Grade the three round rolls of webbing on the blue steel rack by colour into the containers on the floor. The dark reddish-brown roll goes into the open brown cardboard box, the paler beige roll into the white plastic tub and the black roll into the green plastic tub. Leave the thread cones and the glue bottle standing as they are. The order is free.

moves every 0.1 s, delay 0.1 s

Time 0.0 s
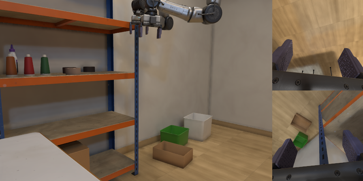C507 R506451597500600496401500487094e556422661 L520463541496600503597504526094e602432545

hold
R503501499498502500500
R507501497495505499500
R513502494491508499500
R517502491487510499500
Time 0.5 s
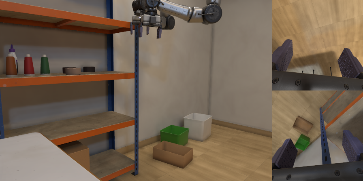C507 R508451597501600491400500492094e559422661 L520463541496600503597504526094e602432545

R520500487485510500500
R520498484484509500500
R520498482483508501500e533482502
R519497480483507501500e530481503
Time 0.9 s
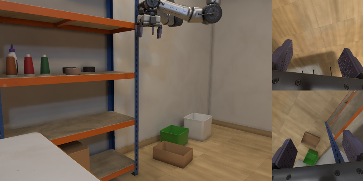C507 R516451591498595470400500506094e574416660 L520463541496600503597504526094e602432545

R517495481484505501500e526483501
R514495483487503502500e520486501
R509497489491502501500e512491501
hold
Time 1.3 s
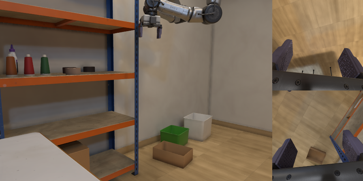C507 R522449583494587451401500512094e585409661 L520463541496600503597504526094e602432545

R500500499
hold
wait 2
L501500498499502500500
L502500496499505500500
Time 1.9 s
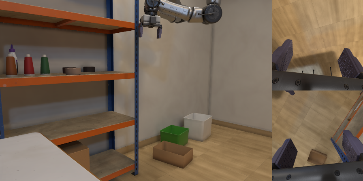C507 R523449583494586449401500513094e587408661 L520463541496600503597504526094e602432545

L503500493498507501500
L503500490497510501500e505501492
L505501488496514501500e506501490
L506501486495517501500e508502486
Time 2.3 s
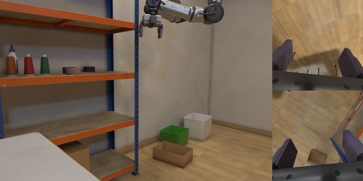C507 R523449583494586449401500513094e587408661 L521463539495600501598505518094e604432542

L508500483494519500500e509502482
L508499480493522500500e510501480
L509499479492525500500e511500477
L511498477492527499500e513500475
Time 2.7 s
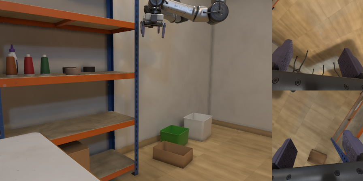C507 R523449583494586449401500513094e587408661 L524463532493600493599506487094e607433535

L512498476491529498500e514499473
L512497474490532497500e514497472
L513496473490533496500e515496470
L515495472489535495500e517494469
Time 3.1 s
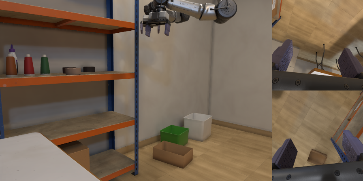C507 R523449583494586449401500513094e587408661 L528463523491598485587501451094e613432523

L516494472489536493500e517493468
L516493472488537492500e517490467
L517493472488537491500e518489467
L518492472488538490500e519487467
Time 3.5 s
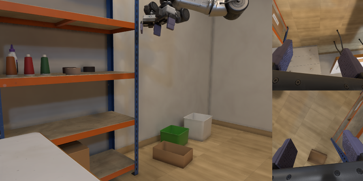C507 R523449583494586449401500513094e587408661 L535460509488596473545481413094e621429510

L519491473488538488500e519485468
L518489473488537487500e518483469
L518489474488537486500e518482470
L520489475488537485500e518481471
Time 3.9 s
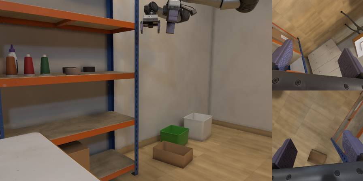C507 R523449583494586449401500513094e587408661 L542456499486592465496464407094e629423496

L520488476488535485500e518480472
L519488478489533484500e517479474
L519488479489532484500e517478476
L519488481490531484500e517478479
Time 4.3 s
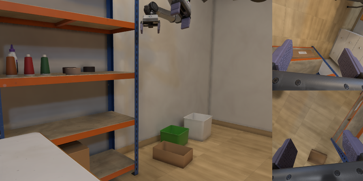C507 R523449583494586449401500513094e587408661 L551451488485588455437457436094e636414484

L518488483491529484500e516479481
L517488484491527484500e514479482
L516489486492525485500e513480484
L515490487493522486500e513481487
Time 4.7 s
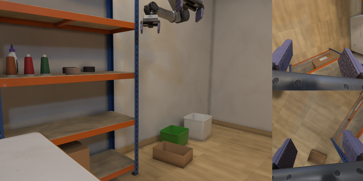C507 R523449583494586449401500513094e587408661 L558446481484586451410467471094e643405475

L514490489494520487500e511482489
L512491490494518488500e510484490
L511493491495515490500e509486491
L509494493496512492500e507488493
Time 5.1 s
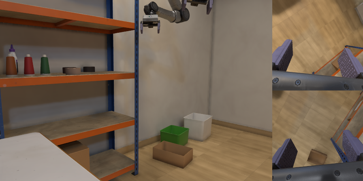C507 R523449583494586449401500513094e587408661 L565441475485583446401487508094e648397470

L508494495497510493500e506490495
L506496496497508494500
L504498497498505496500
hold
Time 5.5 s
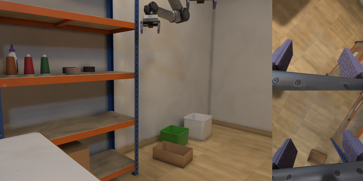C507 R523449583494586449401500513094e587408661 L569439473485582445403499524094e651393468

hold
hold
B500500499
B500500494
B500500487
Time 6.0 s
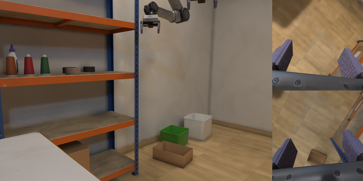C507 R523449583494586449401500513094e587408661 L569439472485582444403500526094e651392467

L500499500 B499500478
B499500470
B499500462
B499500455
